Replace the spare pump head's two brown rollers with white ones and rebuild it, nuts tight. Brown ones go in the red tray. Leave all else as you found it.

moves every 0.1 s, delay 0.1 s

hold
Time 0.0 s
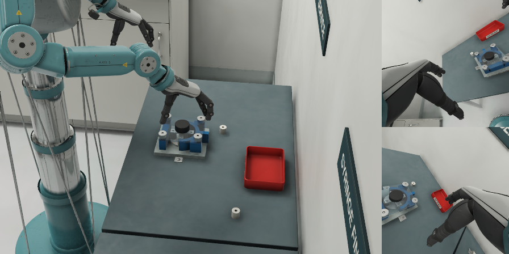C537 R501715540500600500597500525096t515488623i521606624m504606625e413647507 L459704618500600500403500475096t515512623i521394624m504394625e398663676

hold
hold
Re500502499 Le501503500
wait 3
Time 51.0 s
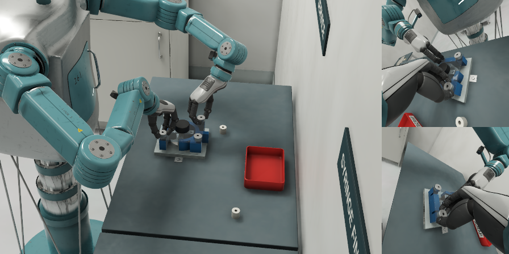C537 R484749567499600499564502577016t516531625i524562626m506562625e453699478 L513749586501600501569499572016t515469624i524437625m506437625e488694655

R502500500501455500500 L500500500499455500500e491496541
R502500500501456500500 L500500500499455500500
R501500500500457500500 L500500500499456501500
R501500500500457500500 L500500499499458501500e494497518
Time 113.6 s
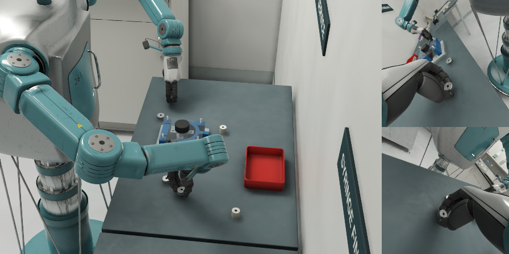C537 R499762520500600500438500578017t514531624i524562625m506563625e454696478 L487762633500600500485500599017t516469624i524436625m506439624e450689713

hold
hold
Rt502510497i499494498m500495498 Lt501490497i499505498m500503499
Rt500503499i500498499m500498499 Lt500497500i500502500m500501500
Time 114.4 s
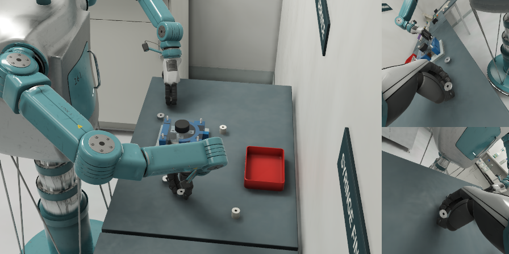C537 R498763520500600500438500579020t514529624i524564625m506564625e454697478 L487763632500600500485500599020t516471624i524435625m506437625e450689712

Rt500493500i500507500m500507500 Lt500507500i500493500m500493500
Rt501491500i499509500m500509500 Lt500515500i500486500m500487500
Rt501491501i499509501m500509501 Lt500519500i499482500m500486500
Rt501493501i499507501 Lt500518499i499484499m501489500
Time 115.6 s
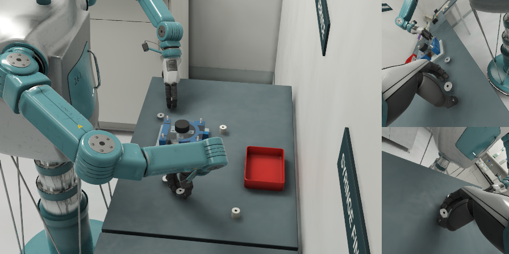C537 R498763520500600500438500579020t516533622i523569625m506568624e454697478 L487763632500600500485500599050t515484624i523419625m506420625e450689712

Rt499488502m501504501 Lt500489498i500508499m500506499
Ri501504501 Lt499511501i500498500m500495501
R500500500i501504500 L500498500t499515502i501494501
R500492500t500497500 L500490500i501493501
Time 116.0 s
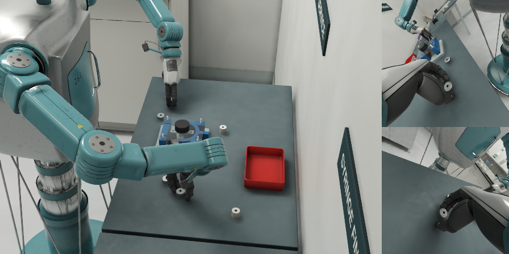C537 R499763520500600500438500579035t515522624i524570625m507572625e454697478 L487763632500600500485500599039t515478623i523424625m506423625e450689712

R500480500t500499500i500504500 L501479499
R500461501t500501500i499500500 L501461494i499500500
R500449501500503500500i499498500m500499500e497476489 L503451486i500501500e506485498
R499452503500514500500i500498500e490477484 L506455468i500501500e524489487
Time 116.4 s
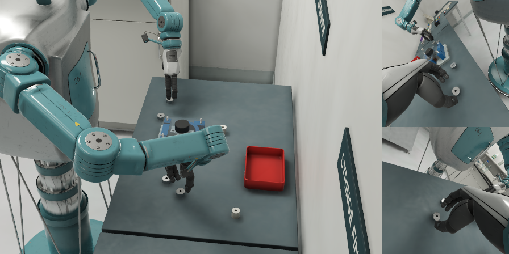C537 R499752520500600499438501579038t515521624i524574625m507573625e454693476 L488751631500600500485500599052t515486624i524419626m506420625e449687713

R497464506500527500500e480485479 L509468451
R497478508501537500500e473490476 L511484440500501500500
R496488509501543500500e469492476 L512495435
R496495510501546500500e467494478 L512499434
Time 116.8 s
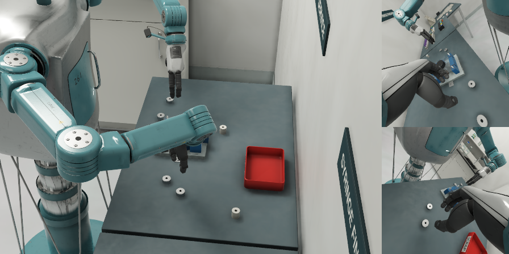C537 R497738523500600499476501597036t515521624i524572625m507572625e447686468 L492740610500600501486499599052t515487624i524419626m506420625e464684704

R496498511501546500500e469494481 L511500436
R496500510500545500500 L510501442
R496500510500543500500 L509502451
R496499510501542500500 L507509467
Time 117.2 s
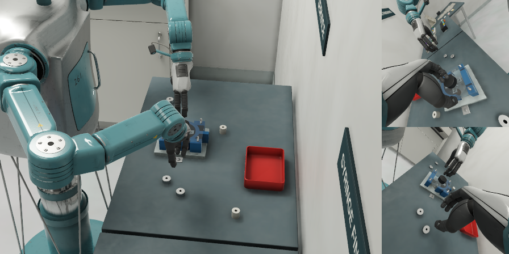C537 R496737527500600498541502591036t515521624i524572625m507572625e435683460 L497740584500600501486499599052t515487624i524419626m506420625e481687681

R495500510501541500500 L503517483
R496501510501541500500e500509501 L502520493
R497501510501541500500 L501518498
R499502508501535499500 L500513500
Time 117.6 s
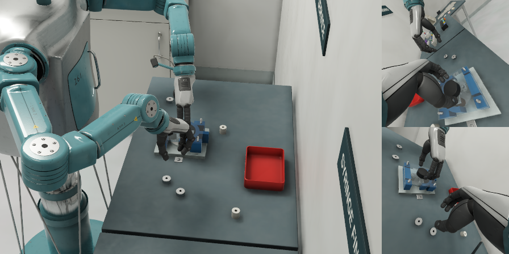C537 R493738531499600499585501552036t515521624i524572625m507572625e432683458 L498746577500600500486500599052t515487624i524419626m506420625e485691671

R500505505500525499500
R500505502500514499500
hold
hold
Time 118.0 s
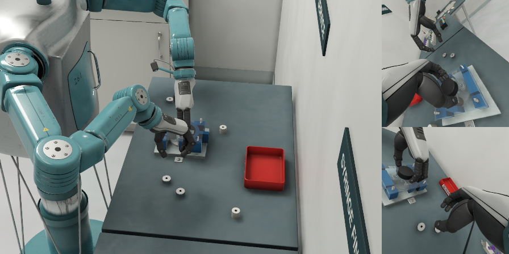C537 R493739533500600500597500523036t515521624i524572625m507572625e436688461 L498749577500600500486500599052t515487624i524419626m506420625e484692671

Lt500499500
Lt500494500i500506500m500506500
Lt500488500i500512500m500511500
Lt500488500i500512500m500512500
Lt500493500i500513499m500512500
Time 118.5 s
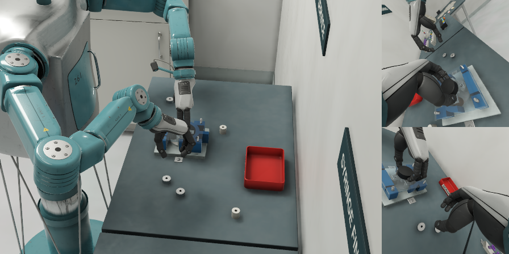C537 R493739533500600500597500523036t515521624i524572625m507572625e436688461 L498749577500600500486500599039t515480624i524427626m506427625e484692671

Lt500496499i499502499m500501499
Lt501489497i498504498m500502497
Lt502481496i498506498m500505497
Li499508498
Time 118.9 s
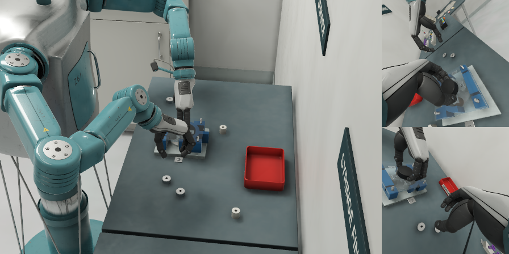C537 R493739533500600500597500523036t515521624i524572625m507572625e436688461 L498749577500600500486500599037t515480624i524427625m507428625e484692671

Li499510498m499508498
Lm499509498
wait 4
L500495500
L500487500
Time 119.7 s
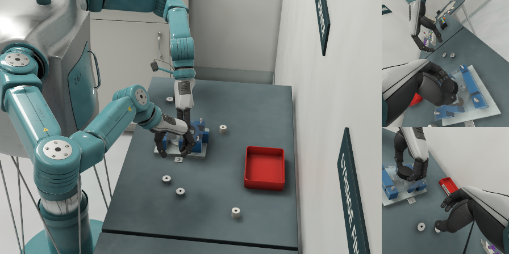C537 R493739533500600500597500523036t515521624i524572625m507572625e436688461 L498749577500600500486500599036t515479624i524428625m506428625e484692671

L501477500
L501470501
L504474511500502500500
L509486525500504500500
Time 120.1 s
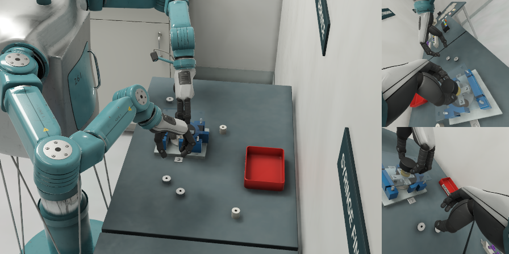C537 R493739533500600500597500523036t515521624i524572625m507572625e436688461 L499739577500600500486500599036t516479624i524428625m506428625e485688672

L516495540500507500500t500483496
R500500501 L521499553500509500500e483497536
L523501559500510500500e480498536
L523504561500511500500e481501530
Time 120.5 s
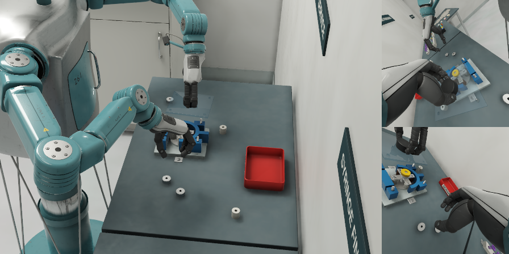C537 R493739533500600500597500523036t515521624i524572625m507572625e436688461 L506736596500600500497500600036t515479624i524428625m506428625e480686684

L521517554501510500500e484507521
L517535544501508500500e488514512
L511545529500506500500e493518504
L505547514
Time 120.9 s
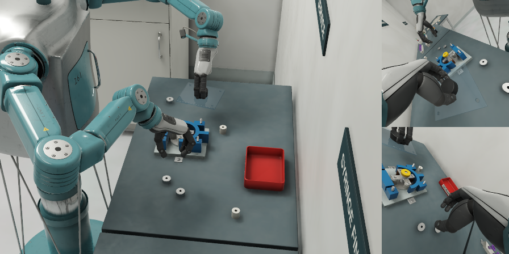C537 R493739533500600500597500523036t515521624i524572625m507572625e436688461 L513746617500600500510500600036t515479624i524428625m506428625e473689694

L502538503
L500526500
L500513500
L500505500
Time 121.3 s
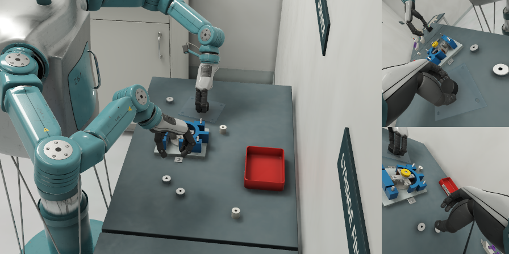C537 R493739533500600500597500523036t515521624i524572625m507572625e437688461 L514761619500600500511500599036t515479624i524428625m506428625e471696693

hold
hold
R501501508500504500500 Lt500488498i499507499m500506498
R502501519500508500500 Lt500497500i500502500m500502500
R505500536500514501500 Lt500501500i500499500m500499500
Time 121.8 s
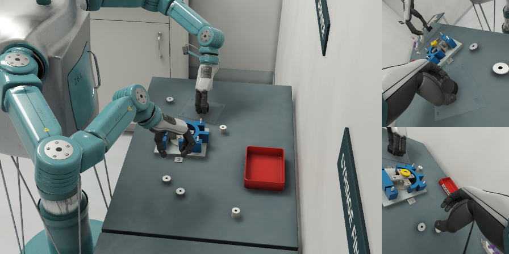C537 R493739534500600500598500521036t515521624i524572625m507572625e438688462 L514761619500600500511500599036t515480624i524428625m506428625e471697692

R507500550500519501500e557514550 L500499500t500501500i500498500m500499500
R508500560500523500500e561514567 L500493500t500501500i500498500m500498500
R508500562500524499500e554514577 L500484500t500502500i500498500m500497500
R507500559500523500500e543505577 L500467500t500506500i500494500m500493500
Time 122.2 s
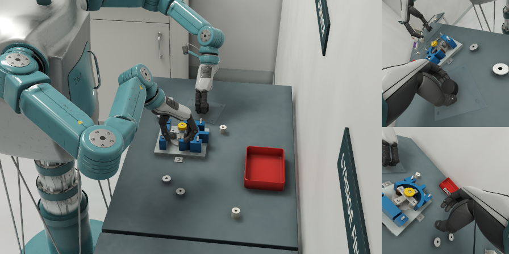C537 R496739554499600500600501495036t515521624i524572625m507572625e459694482 L514760619500600500511500599041t515482624i524426626m506426626e472696692

R505502552500520500500e532492568 L499455501t500510500i500489500m500489500
R503510536500514500500e519489548 L497453503
R502519520500507500500e507501526 L492461506
R501522507500503499500e501508511 L483476512
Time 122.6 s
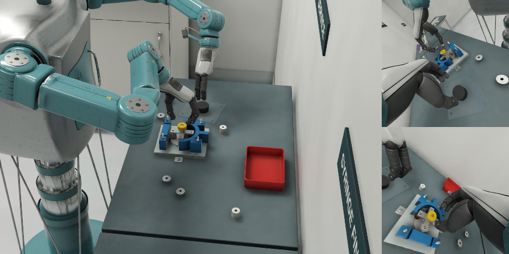C537 R498741575499600499594500467036t515521624i524572625m507572625e472693510 L513744620501600500511500599059t515490625i524416626m506416626e471689695

R500521502 L477490517m501499500
R500512500 L480501515
R500504500 L488506509
L495506503
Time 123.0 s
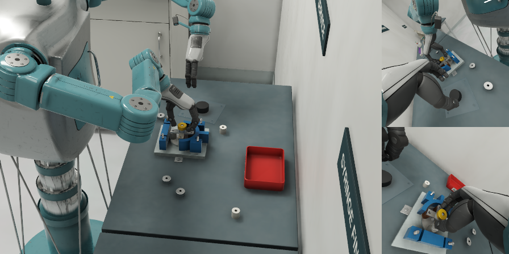C537 R498749577500600499593499464036t515521624i524572625m507572625e472696513 L505738626501600500511500599063t515492625i524414626m507414625e465686703

hold
hold
hold
Rt500505500i500494500m500495500
R500499500500499501500t500511500i500489500m500489500
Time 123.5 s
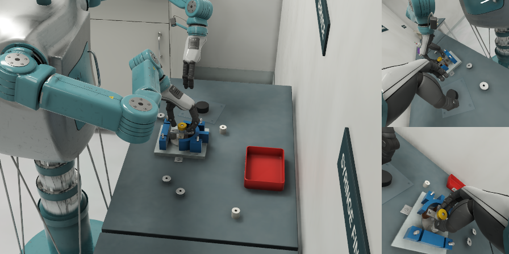C537 R498749577500600499594500465036t515521624i524572625m507572625e472696513 L504739626500600500511500599063t515492624i524414626m507414625e464687704

Rt500512500i500488500m500488500
R500500500500499500500t500501500i500499500m500499500
R500500500500497500500t501505498i499499499m499499498
R499501501500494500500t501511496i499496498m499496497
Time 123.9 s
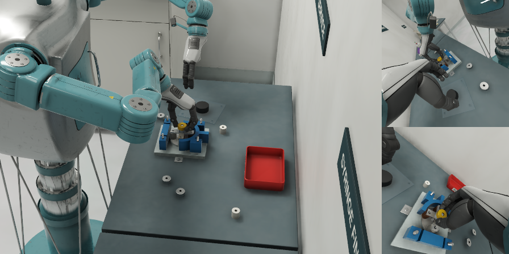C537 R498749577500600499594500466022t515527625i524564626m507564626e472696512 L504739626500600500511500599063t515492624i524414626m507414625e464687704

R500500500501484500500t501516495i499493498m499493497
R500500500501471500500t501514496i499493498
R500500500500457500500t501515495i499491497m500492497e491484463
R500499500500448500500t501515496
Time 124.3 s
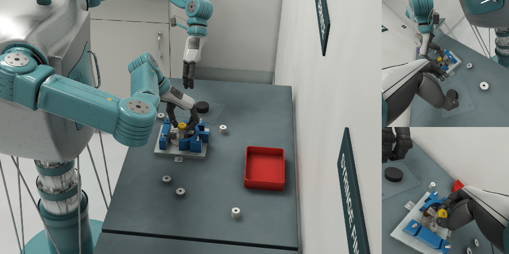C537 R498749577499600500599501489020t516529624i524564625m506564625e471694506 L504739626500600500511500599063t515492624i524414626m507414625e464687704

R500500500500444500500e486479460
R500500500501445500500i498492498
R499500500501452501500e494473483
R499500500501460501500
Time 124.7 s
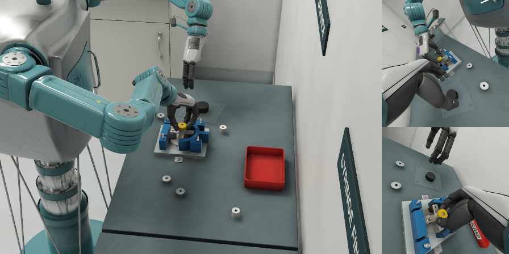C537 R498749576500600499578501562020t516529624i524564625m506564625e466686491 L504739626500600500511500599063t515492624i524414626m507414625e464687703

R500500500501465500500
R500500500501467500500
R501500500500467500500
R501499501500467500500e502519505
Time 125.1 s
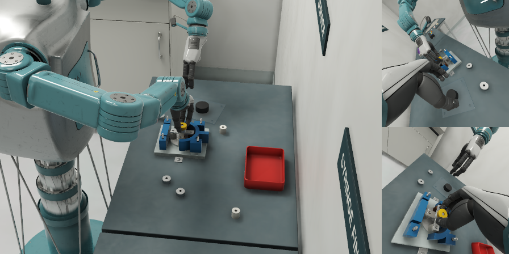C537 R498749576499600500535501594020t516529624i524564625m506564625e467677490 L504739626500600500511500599063t515492624i524414626m507414625e464686703

R501500501500464499500t499515496m500493498e502535509
R500500500500456500500e506537521
R500500500500447500500
R500500500500443500500 L500500501
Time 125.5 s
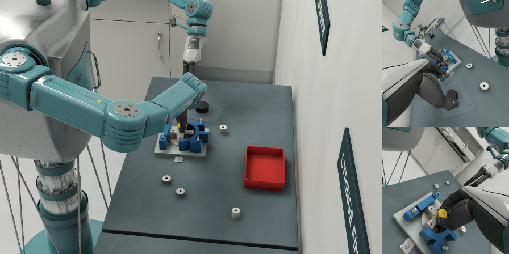C537 R498749576500600499482501598020t516529624i524564625m506564625e468689495 L504739626500600500511500599063t515492624i524414626m507414625e464687703

R500500500500442500500
R500500501500442500500e515496560
R500500501499445500500
R500500501499453500500
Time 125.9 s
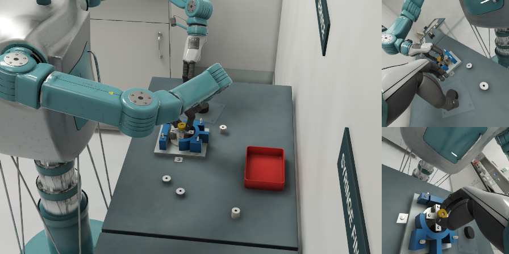C537 R498749577500600501415500553020t516529624i524564625m506564625e474691516 L504739626500600500511500599063t515492624i524414626m507414625e464686704

R500500500499464500500
R500500500499480500500
hold
hold
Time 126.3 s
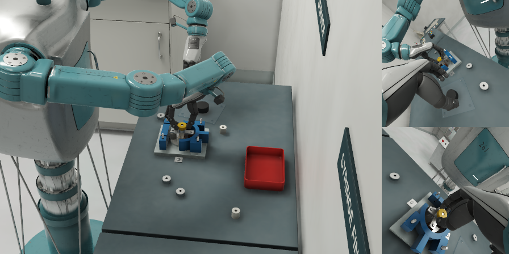C537 R498749577499600501400499504020t516529624i524564625m506564625e475690531 L504739626500600500511500599063t515492624i524414626m507414625e464687704

Rt498514496i499492498
R500500500499503500500t499506498i500497499m500497499
R500500500500516500500t501500500i500501500m500501500
R500500500500530500500t501499500e500501471
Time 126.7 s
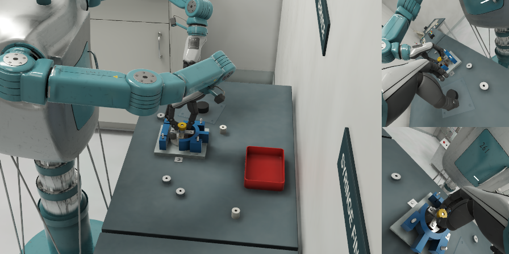C537 R498749577499600500400499505020t515529624i524564625m506564625e475690531 L504739626500600500511500599063t515492624i524414626m507414625e464687704

R500500500500543500500t501498500i499502500m500501500
R500500500500552500500t501498500i500502500m500502500
R500500499500556500500t500497500i500503500m500503500e487503441
R500500499500557500500
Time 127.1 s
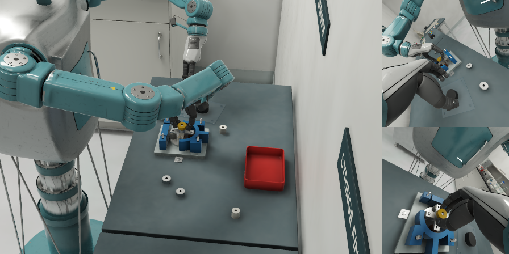C537 R499749577500600499419500559025t515526624i524567626m506566625e474692515 L504739626500600500511500599063t515492624i524414626m507414625e463687704

R500499499501554500500
R499500500501551500500e485485461
R499500500500546500500
R499499500501540500500
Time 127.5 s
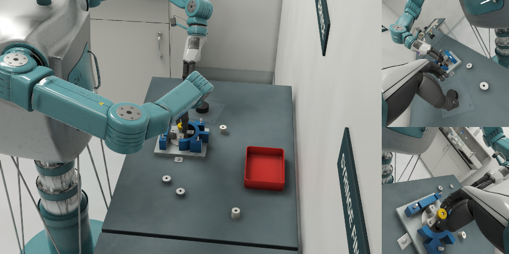C537 R499749576500600499485501599030t515524624i524569626m506569626e468689494 L504739626500600500511500599063t515492624i524414626m507414625e463687704

R500500500501536500500e497478490
R499500500501535500500
R499500501500535501500
R500500501500535501500
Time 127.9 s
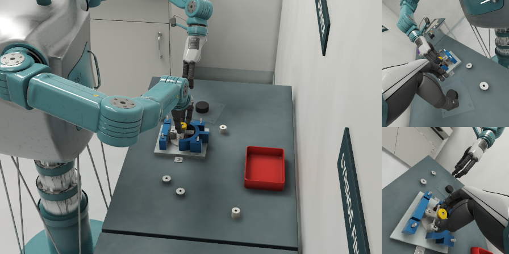C537 R498749576500600499539501592030t515524624i524569626m506569626e466680489 L504739626500600500511500599063t515492624i524414626m507414625e464687704

R501500501500538500500
R501499500500547499500
R501499501500555499500e511520527
R501499501500558499500
